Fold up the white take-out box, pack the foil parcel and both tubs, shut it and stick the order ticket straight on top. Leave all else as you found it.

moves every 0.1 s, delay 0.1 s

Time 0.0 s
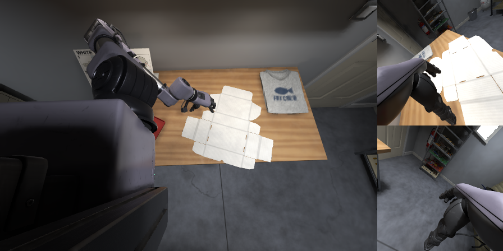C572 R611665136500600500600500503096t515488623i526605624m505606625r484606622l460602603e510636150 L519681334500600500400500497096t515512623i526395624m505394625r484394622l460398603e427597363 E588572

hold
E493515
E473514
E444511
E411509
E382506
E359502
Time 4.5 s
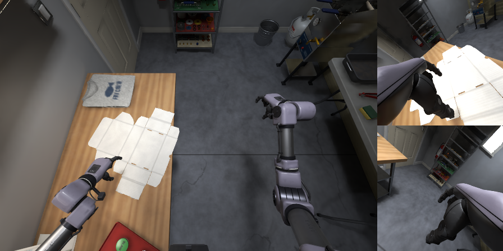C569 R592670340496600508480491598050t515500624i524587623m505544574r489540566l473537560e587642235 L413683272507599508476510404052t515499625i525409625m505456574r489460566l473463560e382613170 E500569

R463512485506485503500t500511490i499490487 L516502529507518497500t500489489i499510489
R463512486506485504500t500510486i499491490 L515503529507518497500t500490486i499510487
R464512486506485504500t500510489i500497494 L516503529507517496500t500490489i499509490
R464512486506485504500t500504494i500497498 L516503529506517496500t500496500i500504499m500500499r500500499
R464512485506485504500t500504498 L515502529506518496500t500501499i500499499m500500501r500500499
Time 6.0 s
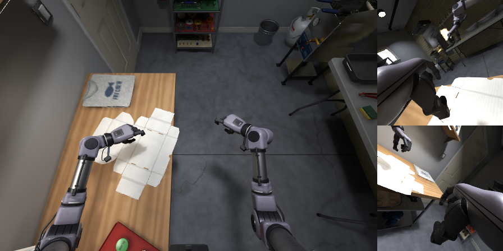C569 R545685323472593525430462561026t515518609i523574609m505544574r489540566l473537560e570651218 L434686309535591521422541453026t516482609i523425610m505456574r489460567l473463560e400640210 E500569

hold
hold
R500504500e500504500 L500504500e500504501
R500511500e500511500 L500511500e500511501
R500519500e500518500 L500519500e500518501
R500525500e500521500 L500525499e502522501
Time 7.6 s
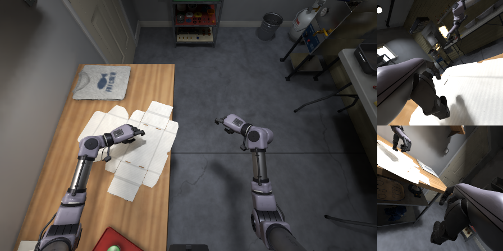C569 R545685323472593525430462561026t515518609i523574609m505544574r489540566l473537560e570651218 L434686309535591521422541453026t516482609i523425610m505456574r489460567l473463560e400640210 E500569

hold
hold
hold
L502500501500501500500 B500500501
L504500503 B499501503
L506500505500501500500 B498502506
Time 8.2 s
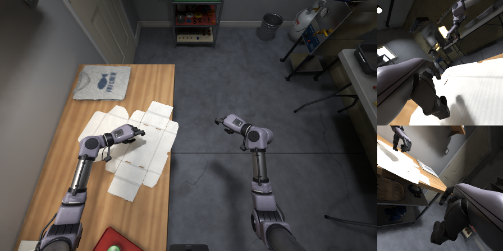C569 R545685323472593525430462561026t515518609i523574609m505544574r489540566l473537560e570651218 L435686310535591521421540453026t516482609i523425610m505456574r489460567l473463560e401641211 E500569

L508500505500502500500 B498503508
L511500507500502500500 B497503510
L514500509500502500500 B497504512
L516500510500503500500 B496504514
L517500511500503500500 B496505516
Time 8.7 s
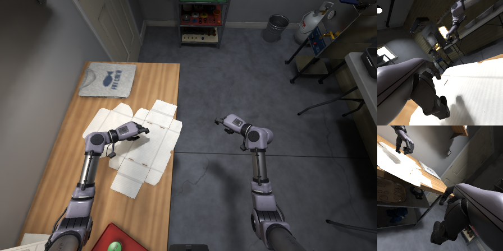C569 R545685323472593525430463561026t515518609i523574609m505544574r489540566l473537560e570651218 L440686313535591520420541456026t516482609i523425610m505456574r489460567l473463560e406644215 E500569

R500500500 L520500513500504500500 B495505517
L522501512499504500500 B494506519
L524500514500504500500 B494507521
L524500513500504500500 B494507522
L526499515500505500500 B494507522
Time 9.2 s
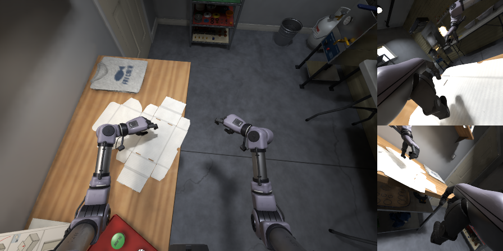C569 R545685323472593525430463561026t515518609i523574609m505544574r489540566l473537560e570651218 L451687319537591517417541462026t516482609i523425610m505456574r489460567l473463560e418647224 E500569

L529500514500505500500 B493507524
L530500514500505500500 B493508525
L529500513500505500500 B493508525
L529499513500505501500 B493508524
L531500513500505501500 B493508524
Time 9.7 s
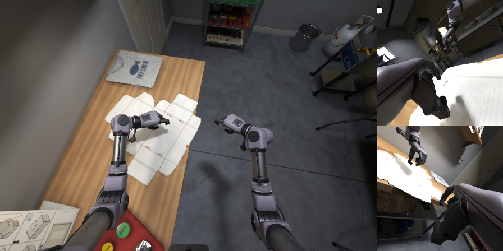C569 R545685323472593525430463561026t515518609i523574609m505544574r489540566l473537560e570651218 L466686326539591513414541469026t516482609i523425610m505456574r489460567l473463560e433648235 E500569

L530500512500504500500 B493507524
L529500511500505500500 B493507524
L528500510500505500500 B493507524
L529499510500504500500 B493508523
L526500508500504500500 B494507521
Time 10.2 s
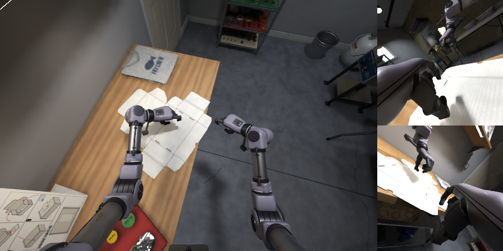C569 R545685323472593525430463561026t515518609i523574609m505544574r489540566l473537560e570651218 L482687332540591510412541477026t516482609i523425610m505456574r489460567l473463560e446645245 E500569

L525500507500504500500 B495506519
L524500507500504500500 B495506519
L521499506500503500500 B495505517
L518500504500503500500 B495505515
L517500504 B496504513
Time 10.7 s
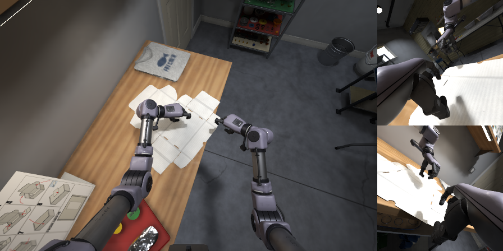C569 R545685323472593525430462561026t515518609i523574609m505544574r489540566l473537560e570651218 L494686335540591507410541483026t516482609i523425610m505456574r489460567l473463560e454641252 E500569

L515500504500502501500 B497504512
L511500503501502501500 B498503510
L508499502501502500500 B498502507
L506500501 B499501504
hold
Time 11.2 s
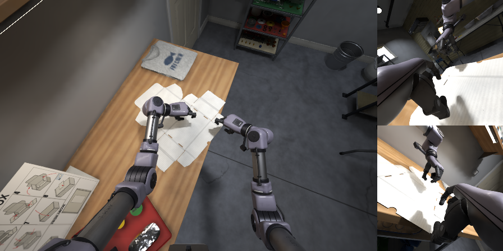C569 R545685323472593525430462561026t515518609i523574609m505544574r489540566l473537560e570651218 L500686337540591506410541486026t516482609i523425610m505456574r489460567l473463560e458638255 E500569

L501500501
hold
hold
Li500504502
Li499506503
Li499511496
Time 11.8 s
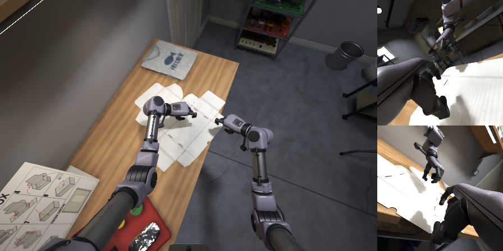C569 R545685323472593525430462561026t515518609i523574609m505544574r489540566l473537560e570651218 L501686337540591506410541486025t516482609i523426610m505456574r489460567l473463560e459638255 E500569

Li499511496
Li499511495
Li499510494
Li499509494
Li499509493
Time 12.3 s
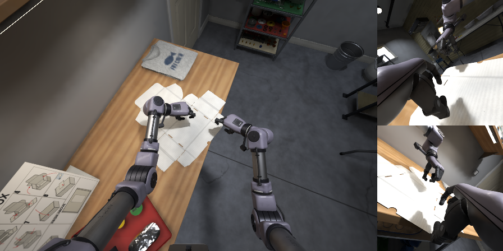C569 R545685323472593525430462561026t515518609i523574609m505544574r489540566l473537560e570651218 L501686337540591506410541486016t516482609i522444604m505456574r489460567l473463560e459638255 E500569

Li500508493
Li500508493
Li500507492
Li500506492
Ri499494503 Li500506492
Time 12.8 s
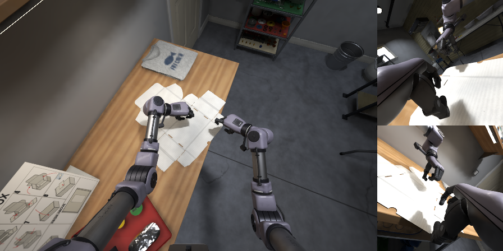C569 R545685323472593525430462561026t515518609i523574609m505544574r489540566l473537560e570651218 L501686337540591506410541486010t516482609i521456593m505456574r489460567l473463560e459638255 E500569

Li500505492
Ri499489496 Li500505492
Ri499489495 Li500504492
Ri499489495 Li500503491
Ri499490494 Li500503492
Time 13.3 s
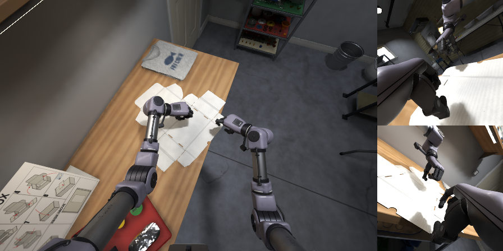C569 R545685323472593525430462561020t515519609i522563608m505544574r489540566l473537560e570651218 L501686337540591506410541486007t516482609i521464581m505456574r489460567l473463560e459638255 E500569

Ri499491494 Li500501493
Ri499491493 Li500499495
Ri499492493
Ri500492492 Li500498497
Ri500493492 Li500498497
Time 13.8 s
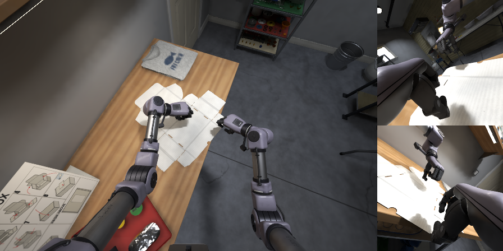C569 R545685323472593525430462561012t515519609i521547597m505544574r489540566l473537560e570651218 L501686337540591506410541486006t516482609i521464571m505456574r489460567l473463560e459638255 E500569

Ri500494492 Li500498497
Ri500494492 Li500498497
R500503500i500495492 L500503500i500497497
R499521500i500496491 L499518500
R498537500i500496491 L498533499i500497498
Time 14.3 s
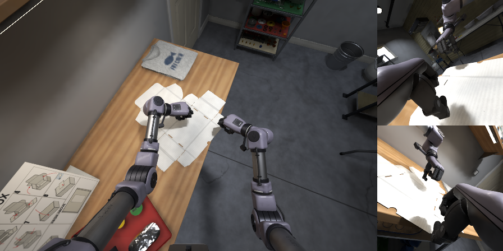C569 R545686323472593525430462561007t515519609i521537584m505544574r489540566l473537560e569651218 L501687337540591506410541486008t516482609i521461565m505456574r489460567l473463560e458638256 E500569

R498530500i500497491 L499535497
R500511500i500498493 L501527496i500499499
Ri500500494 L503520494
Ri500501496 L503520491
Ri500502497 L504521489
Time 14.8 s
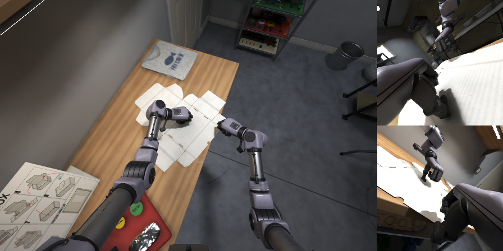C569 R545696323472593525430462561006t515519609i521534572m505544574r489540566l473537560e568651218 L501699337538592507409539486009t517481608i522458564m505456574r489460567l473463560e458637257 E500569

Ri500502497 L504520489
Ri500502497
R501500498i500502497
Ri500502497
Ri500503498
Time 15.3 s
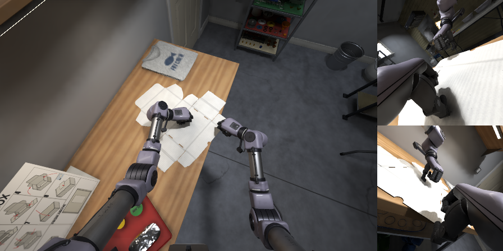C569 R545696323472593525430462561007t515519609i521538567m505544574r489540566l473537560e568652218 L501699336534594507408535485008t517481608i522458564m505456574r489460567l473463560e459637256 E500569

R502500497i500503498
R502500496i500503498
Ri500502498
hold
hold
R500508499501500501500
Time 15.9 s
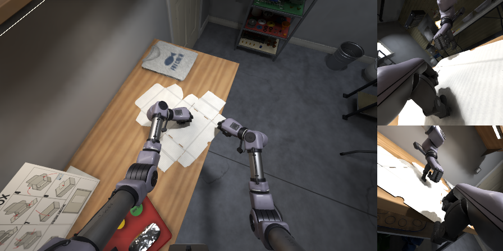C569 R545696323472593525430462561009t515519609i522542564m505544574r489540566l473537560e569652218 L501699336534594507408535485008t517481608i522458564m505456574r489460567l473463560e459637256 E500569

R499517501502500503500
R498523501502500504500
R497521502503500504500
R491514506503500503500
R486502510503500503500
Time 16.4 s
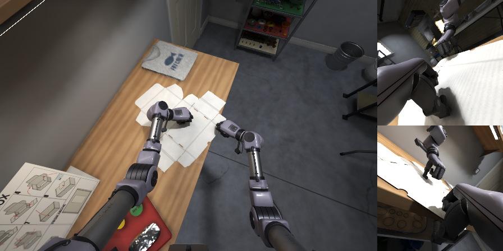C569 R543704324467590528432457559009t515519609i522542564m505544574r489540566l473537560e569651220 L501699336534594507408535485008t516481608i522458564m505456574r489460567l473463560e459637256 E500569

R488484509503500503500
R494470505
R493464505501500501500
R488464509501499502500
R481468513501492501500
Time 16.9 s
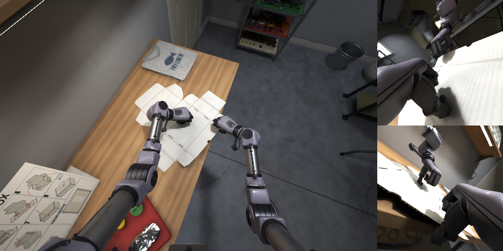C569 R537693329463587532434451557011t515517610i522542564m505544574r489540566l473537560e564651223 L501699336534594507408535485008t516481608i522458564m505456574r489460567l473463560e459637256 E500569

R476476515499485499500
R470485519498481498500
R467495521498480497500
R464506522498480496500
R465515522497482494500
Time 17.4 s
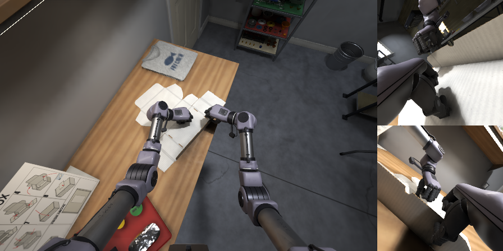C569 R525685337459588522421453540011t515517609i522542564m505544574r489540566l473537560e558647240 L501699336534594508408535485008t516481608i522458564m505456574r489460567l473463560e459637256 E500569

R472520517497488494500
R482521510498495494500
R490517502498499496500
R492509498499500499500
R498492493501500504500
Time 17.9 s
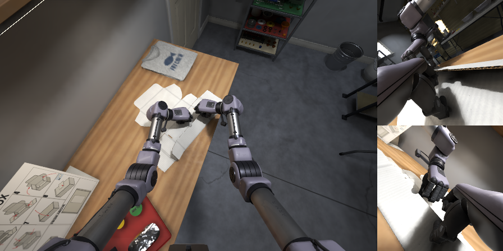C569 R515692345465593511411463528009t518519606i522542564m505544574r489540566l473537560e550637258 L500700337534594508408535485009t515482608i522458564m505456574r489460567l473463560e459637256 E500569

R504475488502500507500
R514463483502500508500
R520460481501499507500
R515475486
R507491493500499502500
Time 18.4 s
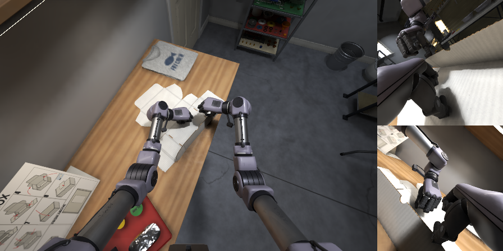C569 R520676340456589514415454526010t515518609i522542564m505544574r489540566l473537560e557643249 L501699337534594508408535485008t515481608i522458564m505456574r489460567l473463560e459637256 E500569

hold
hold
hold
hold
R502502498
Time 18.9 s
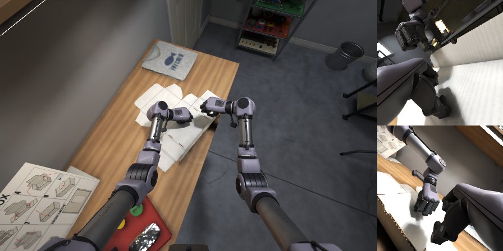C569 R520675339455588514416453526010t515518609i522542564m505544574r489540566l473537560e557643249 L501699337534594508408535485008t515481608i522458564m505456574r489460567l473463560e459637256 E500569

hold
R502502498
hold
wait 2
R512495495499497494500 L502509492
R524490492498493488500 L500499495
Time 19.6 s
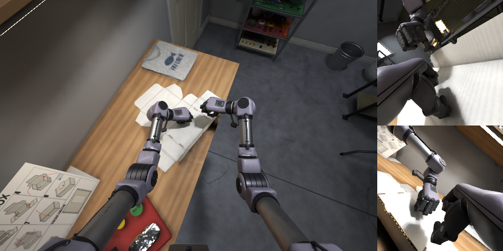C569 R521675339456589514415454526010t515518609i522542564m505544574r489540566l473537560e557643249 L501699336534594508408535485008t515481608i522458564m505456574r489460567l473463560e459637256 E500569

R530491492497491485500 L498489498499503493500
R528497493497491485500 L493481499500504495500
R528503494497491485500 L483480496500508498500
R528509494497491485500 L478486491499511500500
R528516493497491485500 L484493493
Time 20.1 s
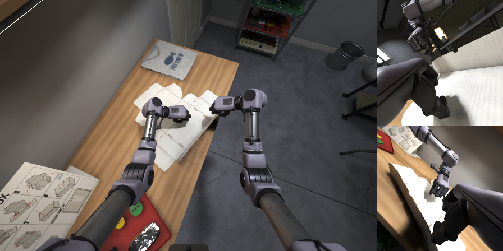C569 R537674335479598505403478513010t515518609i522542564m505544574r489540566l473537560e561640253 L496692335539592503408539493009t515482609i522458564m505456574r489460567l473463560e456637257 E500569

R525520493497492486500 L494498497500503500500
R517515495498494490500
hold
hold
hold
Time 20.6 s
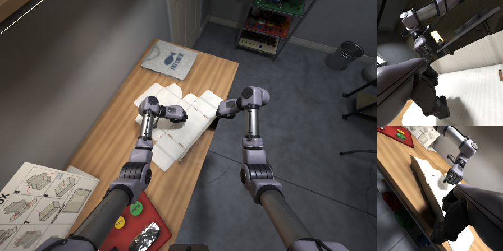C569 R546680333495600500400495504010t515518609i522542564m505544574r489540566l473537560e561638257 L493691333539592501408539497009t515482609i522458564m505456574r489460567l473463560e453637258 E500569

L500500500
hold
R499501501
R498501502
hold
hold
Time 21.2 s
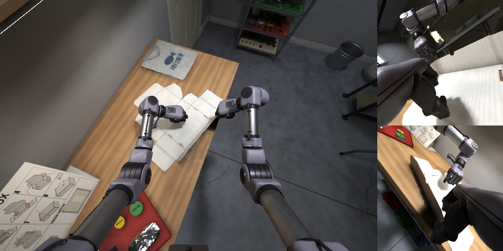C569 R545680333495600500400495504010t515518609i522542564m505544574r489540566l473537560e560638257 L493691333539592501408539497009t515482609i522458564m505456574r489460567l473463560e453637258 E500569

hold
R500500500
B501495505
B503487515
B505478527
B508469538
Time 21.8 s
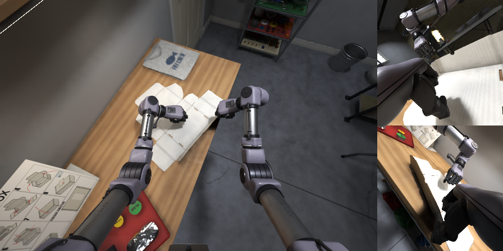C569 R545680333495600500400495504010t515518609i522542564m505544574r489540566l473537560e560637256 L493691333539592501408539497009t515482609i522458564m505456574r489460567l473463560e453637258 E500569

B510460548
B513452557
B514446565
B516440572
B517438575
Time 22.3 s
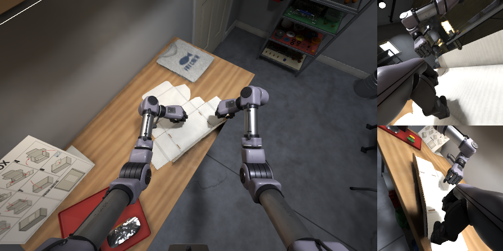C569 R545680333495600500400495504010t515518609i522542564m505544574r489540566l473537560e560637257 L493691333539592501408539497009t515482609i522458564m505456574r489460567l473463560e453637258 E500569

B520434581
B520433581
B520433582
R500500500 B519433582
B518435579
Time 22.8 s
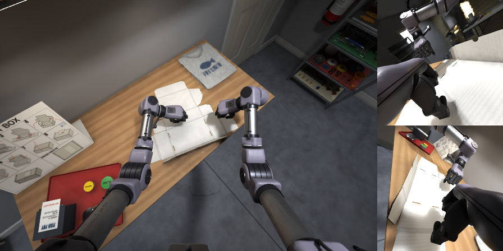C569 R545680333495600500400495504010t515518609i522542564m505544574r489540566l473537560e558637255 L493691333539592501408539497009t515482609i522458564m505456574r489460567l473463560e451637258 E500569

B517438575
B516443570
B514449562
B512456553
B509463544
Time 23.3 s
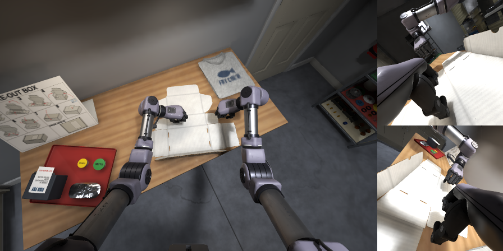C569 R545680333495600500400495504010t515518609i522542564m505544574r489540566l473537560e560637257 L493691333539592501408539497009t515482609i522458564m505456574r489460567l473463560e453637258 E500569

B507471535
B504481523
B502490512
hold
hold
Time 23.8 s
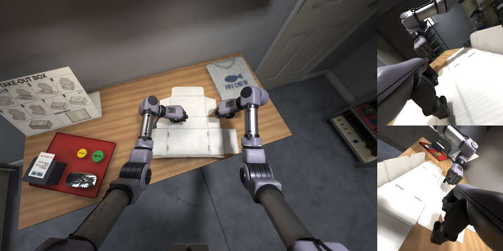C569 R545680333495600500400495504010t515518609i522542564m505544574r489540566l473537560e560637257 L493691333539592501408539497009t515482609i522458564m505456574r489460567l473463560e453637258 E500569

hold
hold
hold
R500518500
R499536500
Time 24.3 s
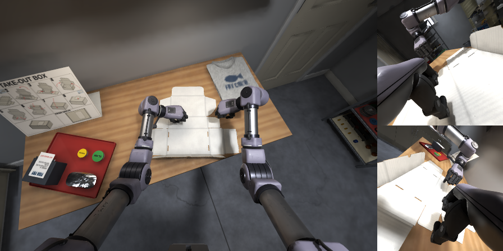C569 R545680333495600500400495504010t515518609i522542564m505544574r489540566l473537560e560637257 L493691333539592501408539497009t515482609i522458564m505456574r489460567l473463560e453637258 E500569

R498544500
R498541500501499500500
R499526500
hold
hold
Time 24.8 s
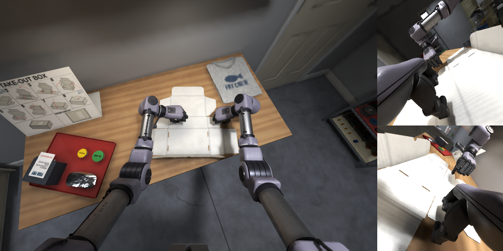C569 R545699333495600500400495503010t515518609i522542564m505544574r489540566l473537560e559636259 L493691333539592501408539497009t515482609i522458564m505456574r489460567l473463560e453637258 E500569

hold
R500500500
hold
L499506500
L498515499500499500500
L498521498
